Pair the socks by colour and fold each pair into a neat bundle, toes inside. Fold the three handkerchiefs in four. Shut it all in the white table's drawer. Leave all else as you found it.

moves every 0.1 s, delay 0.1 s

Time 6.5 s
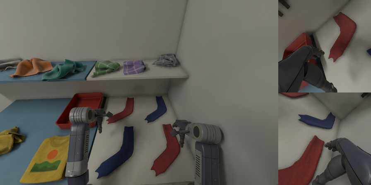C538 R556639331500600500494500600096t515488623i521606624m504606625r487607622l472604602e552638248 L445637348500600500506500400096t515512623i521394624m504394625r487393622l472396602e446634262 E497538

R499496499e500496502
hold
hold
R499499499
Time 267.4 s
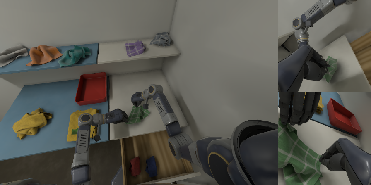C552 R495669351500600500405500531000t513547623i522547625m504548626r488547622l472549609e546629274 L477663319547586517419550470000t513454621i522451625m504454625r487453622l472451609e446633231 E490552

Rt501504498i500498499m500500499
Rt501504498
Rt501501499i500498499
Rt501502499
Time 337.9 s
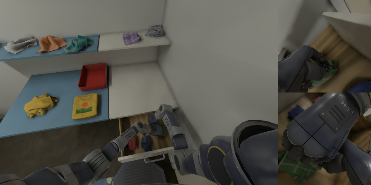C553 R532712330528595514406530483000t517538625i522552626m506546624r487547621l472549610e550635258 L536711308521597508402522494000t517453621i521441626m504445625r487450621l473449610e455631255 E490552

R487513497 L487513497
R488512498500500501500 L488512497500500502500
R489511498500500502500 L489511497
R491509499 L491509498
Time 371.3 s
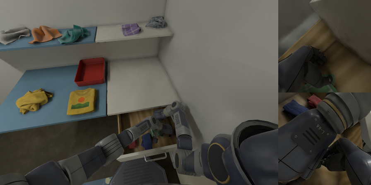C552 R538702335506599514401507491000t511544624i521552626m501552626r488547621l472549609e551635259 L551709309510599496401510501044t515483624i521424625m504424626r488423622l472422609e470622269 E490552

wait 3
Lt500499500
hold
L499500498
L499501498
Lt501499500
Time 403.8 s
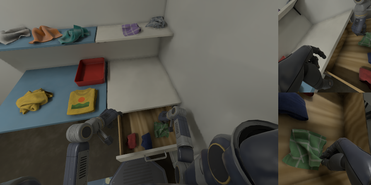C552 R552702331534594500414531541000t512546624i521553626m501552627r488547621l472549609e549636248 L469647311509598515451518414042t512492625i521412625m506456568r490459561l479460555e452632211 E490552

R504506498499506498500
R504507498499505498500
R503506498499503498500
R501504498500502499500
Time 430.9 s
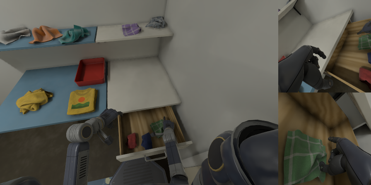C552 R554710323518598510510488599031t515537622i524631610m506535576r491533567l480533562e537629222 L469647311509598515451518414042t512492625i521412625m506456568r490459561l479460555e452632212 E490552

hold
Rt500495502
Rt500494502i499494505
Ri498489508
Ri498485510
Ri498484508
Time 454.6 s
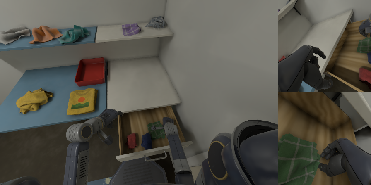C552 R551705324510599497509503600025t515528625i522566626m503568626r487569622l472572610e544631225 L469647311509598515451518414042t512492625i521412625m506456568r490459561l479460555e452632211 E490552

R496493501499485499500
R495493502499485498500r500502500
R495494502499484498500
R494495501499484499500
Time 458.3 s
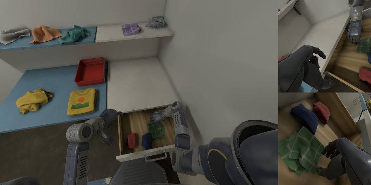C552 R537702333500598518402504478037t515521624i521573626m504573626r487574622l472576609e548635261 L469647311509598515451518414042t512492625i521412625m506456568r490459561l479460555e452632211 E490552

R500506501499502502500
R500508500498503502500
R500509500498503502500
R500509500498502502500
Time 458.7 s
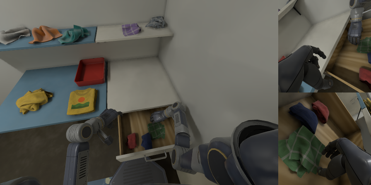C552 R537704333497599515402500482037t515521624i521573626m504573626r487574622l472576609e548635262 L469647311509598515451518414042t512492625i521412625m506456568r490459561l479460555e452632211 E490552

R500509499499501501500
R499509499
R499508499
R499506499
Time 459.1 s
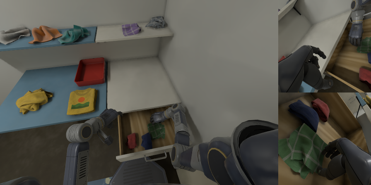C552 R537708333496599513401498484037t515521624i521573626m504573626r487574622l472576609e548635264 L469647311509598515451518414042t512492625i521412625m506456568r490459561l479460555e452632211 E490552

R499503499
hold
Ri499500500
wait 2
R500503499
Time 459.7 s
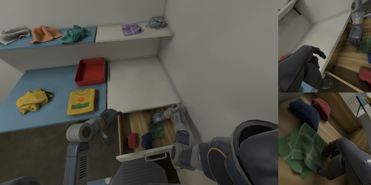C552 R537710333495599513401498483037t515521624i520573625m504573626r487574622l472576609e548635265 L469648311509598515451518414042t512492625i521412625m506456568r490459561l479460555e452632211 E490552

hold
Ri500501500
hold
Rt499499500
Ri501500500
hold
R499503499
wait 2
Rt500504500i500497500m500495500r500496500l500495500
Rt500505500i500496500r500495500l500494500
R500504498m500494500r500495500
Rt500504500i500496500m500494500r500495500l501495500
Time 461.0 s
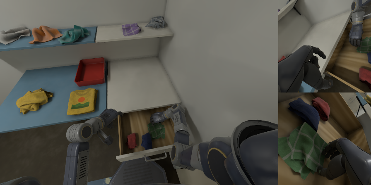C552 R537710334495599513401498484033t515523624i521572625m504569626r487571622l472572609e549635265 L469647311509598515451518414042t512492625i521412625m506456568r490459561l479460555e452632211 E490552

Rt501504500i500496500m500494500r500495500l501495500
R500503498t501504500i500496500m500494500r500495500l500495500
Rt501504500i500496500m500494500r500495500l500495500
R500504498t500504500i500495500m500494500r500495500l500495500
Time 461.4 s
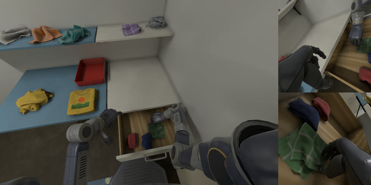C552 R537710334495599513401497484024t515527624i521569625m504562626r487565622l473566609e549635266 L469648311509598515451518414042t512492625i521412625m506456568r490459561l479460555e452632211 E490552

Rt500504500m500494500r500495500l500495500
Rt500505500i500495500m500494500r500495500l500495500
Rt500505500i500501500m500494500r500495500l500495500
Rt500505500m500494500r500495500l500495500
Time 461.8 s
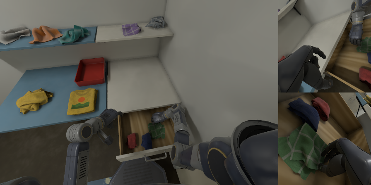C552 R536710334495599513401497484015t515531624i521567625m504555626r487558622l472560609e549635266 L469647311509598515451518414042t512492625i521412625m506456568r490459561l479460555e452632211 E490552

Rt500505500m500494499r500495500l500495500
R500503498t500505500m500495499r500495500l500495500
Rt500505500r500495500l500495500
Rt500506500r500494500l501496500
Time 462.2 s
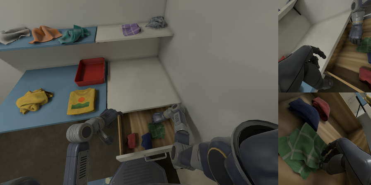C552 R537710334495599513401498484007t515536625i521568625m504548626r487552622l472553609e549635265 L469648311509598515451518414042t512492625i521412625m506456568r490459561l479460555e452632211 E490552

R500504498t500507499
Rt501508499
R499504498t502512496i500496499m501496498r500505500l500504500
Rt503526489i500488497m501491496
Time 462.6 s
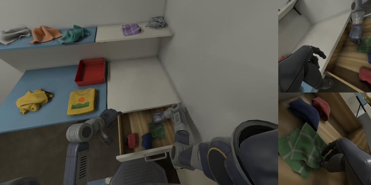C552 R537710334495599513401498484005t514539625i521568625m503549626r487547622l473549609e549635266 L469647311509598515451518414042t512492625i521412625m506456568r490459561l479460555e452632211 E490552

Rt505539478i499480494m502487493r500504500
Rt504536477i499481493m502486492
R500504498t504530480m501492495
Rt505526482m501496497
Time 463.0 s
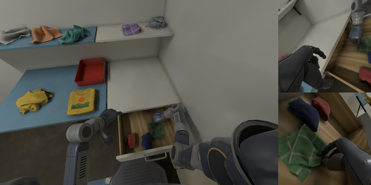C552 R537710334495599513401498484000t515553620i521566625m504540622r487552622l472554609e549634265 L469647311509598515451518414042t512492625i521412625m506456568r490459561l479460555e452632211 E490552

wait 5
R499505498
hold
hold
R500504498
hold
hold
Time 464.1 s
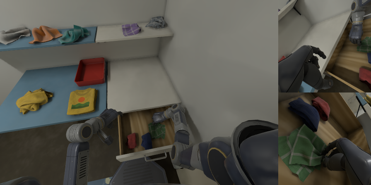C552 R537710334495599513401497484000t515555620i521567624m505539621r487552622l472554609e549634266 L469647311509598515451518414042t512492625i521412625m506456568r490459561l479460555e452632211 E490552

hold
R499505498
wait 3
R499500498
R499496497
R499491497
R499485497500501499500
R499483497500503499500
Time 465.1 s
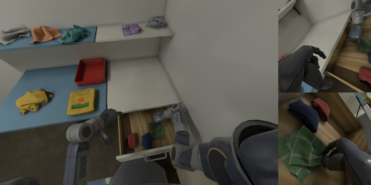C552 R537709333496599513401498484000t515555619i521567625m505539621r487552622l472554609e548635264 L469647311509598515451518414042t512492625i521412625m506456568r490459561l479460555e452632211 E490552

R499483495500504499500
R498483495501504499500
R497483495500504500500
R497483494500505500500
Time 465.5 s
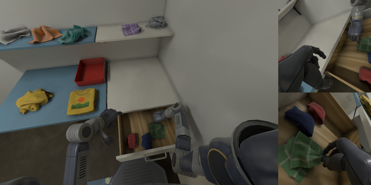C552 R536700332498599514401499489000t515555619i521567625m505539621r487552622l472554609e548635258 L469647311509598515451518414042t512492625i521412625m506456568r490459561l479460555e452632211 E490552

R496483494500505499500
R495484494500504499500
R495486494500504499500
R496489494500503499500
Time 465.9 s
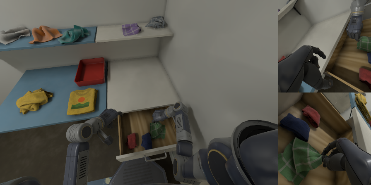C552 R535693330499599514400500495000t515555619i521567625m505539621r487552622l472554609e548636253 L469647311509598515451518414042t512492625i521412625m506456568r490459561l479460555e452632211 E490552

R497491495500502500500
R498496496500501500500
hold
hold
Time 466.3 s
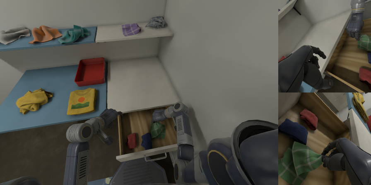C552 R534689328501599514400501499000t515555619i521567625m505539621r487552622l472554609e549636250 L469647311509598515451518414042t512492625i521412625m506456568r490459561l479460555e452632211 E490552

hold
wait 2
R499497499 L499498499
R499491499e500491502 L499492499e499492501
R499484499e500482502 L499484499e499482500
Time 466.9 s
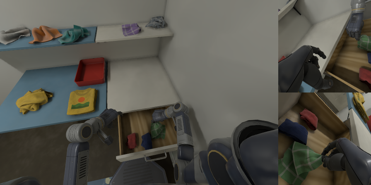C552 R534688328501599514400501499000t515555619i521567625m505539621r487552622l472554609e549636250 L469647311509598515451518414042t512492625i521412625m506456568r490459561l479460555e452632211 E490552

R500478500e499478502 L499478499e498478501
R500475499e499479502 L498476498e498480503
R499476499e500480501 L498477499e498481503
R499480499e500480501 L499480499e498481502
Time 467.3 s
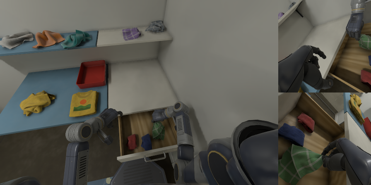C552 R533683333501599514400501500000t515555619i521567625m505539621r487552622l472554609e548631255 L468642316509598515451518415042t512492625i521412625m506456568r490459561l479460555e450628217 E490552

R499486499e500480502 L499486499e499480498
R499494499e499487502 Le500487497
hold
hold
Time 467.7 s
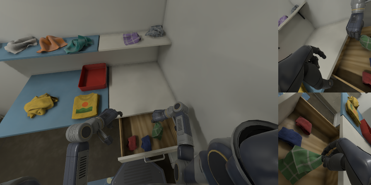C553 R533688326501599514400501500000t515555619i521567625m505539621r487552622l472554609e548635248 L468647309509598515451518415042t512492625i521412625m506456568r490459561l479460555e450631210 E490552

hold
hold
R499493498500503500500
R500486496500505500500
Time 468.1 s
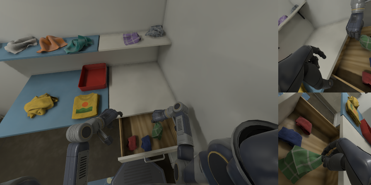C553 R533688326501599514400501501000t515555619i521567625m505539621r487552622l472554609e547635248 L468647309509598515451518415042t512492625i521412625m506456568r490459561l479460555e450632210 E490552

R499480495500507500500
R499475494499509500500
R499471494499511501500
R499469495499511501500t505524484 L499500499
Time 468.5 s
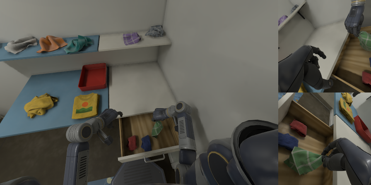C553 R533680324502599513401501511000t515555619i521567625m505539621r487552622l472554609e548635244 L468647309509598515451518415042t512492625i521412625m506456568r490459561l479460555e450632210 E490552

R499468495499511500500
R498468496499512500500
R498469497499513501500
R498469498499513502500
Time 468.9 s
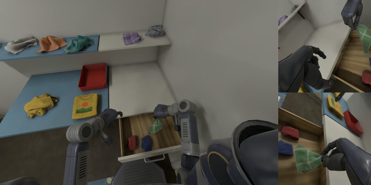C553 R533663322503599511405500531000t515556619i521567625m505539621r487552622l472554609e549635240 L468647309509598515451518415042t512492625i521412625m506456568r490459561l479460555e450632210 E490552

R497468499499513504500
R497468499500513505500
R497468499500513504500
R496468499500513504500
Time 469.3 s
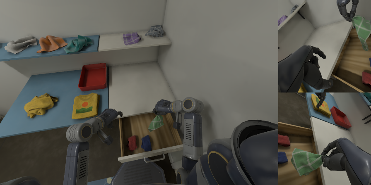C553 R532649322499600510413495549000t515556619i521567625m505539621r487552622l472554609e548635240 L468647309509598515451518415042t512492625i521412625m506456568r490459561l479460555e450632210 E490552

R495468500500513505500
R495468500500513505500
R495469500499514505500
R495470499500514505500
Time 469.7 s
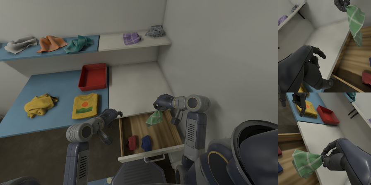C553 R530635322494599510426489566000t515556619i521567625m505539621r487552622l472554609e548635243 L468647309509598515451518415042t512492625i521412625m506456568r490459561l479460555e450632210 E490552

R494469500501513504500
R493469501502512504500
R492468504503511505500
R490468507503510505500
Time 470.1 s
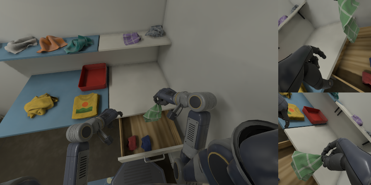C553 R528621323489598514441483579000t515556619i521567625m505539621r487552622l472554609e548635250 L468647309509598515451518415042t512492625i521412625m506456568r490459561l479460555e450632210 E490552

R489468509503510505500
R488469511504511505500
R487472513504511504500
R486477514504510504500
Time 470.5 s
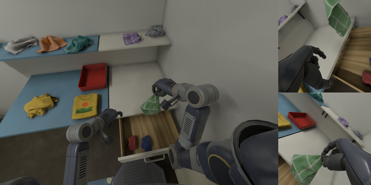C553 R523607328485596522457474586000t515556619i521567625m505539621r487552622l472554609e545634263 L468647309509598515451518415042t512492625i521412625m506456568r490459561l479460555e450632210 E490552

R485483515503509504500
R485487516503508503500
R485490518503506502500
R485492520502504502500
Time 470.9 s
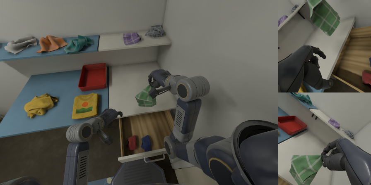C553 R518600335483595527469469590000t515556619i521567625m505539621r487552622l472554609e541631273 L468647309509598515451518415042t512492625i521412625m506456568r490459561l479460555e450632210 E490552

R484493522502504501500
R482493524502504501500
R482494526502504502500
R482495527502504502500
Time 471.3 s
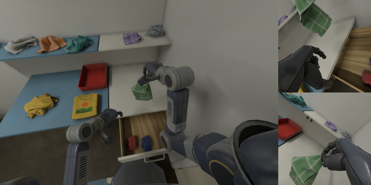C553 R510596347483594531476466591000t515556619i521567625m505539621r487552622l472554609e537628279 L468647309509598515451518415042t512492625i521412625m506456568r490459561l479460555e450632210 E490552

R482497527502504501500
R483498526502504501500
R486498521502503501500
R490499515502502501500
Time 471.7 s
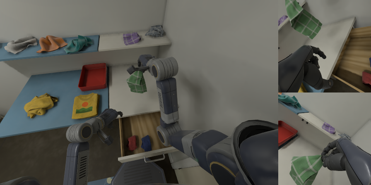C553 R504595358483593534481464591000t515556619i521567625m505539621r487552622l472554609e534625285 L468647309509598515451518415042t512492625i521412625m506456568r490459561l479460555e450632210 E490552

R494500508
R497500501500501500500
hold
hold
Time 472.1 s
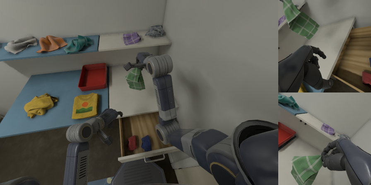C553 R501594363483592535484463591000t515556619i521567625m505539621r487552622l472554609e532623286 L468647309509598515451518415042t512492625i521412625m506456568r490459561l479460555e450632210 E490552

hold
hold
hold
hold
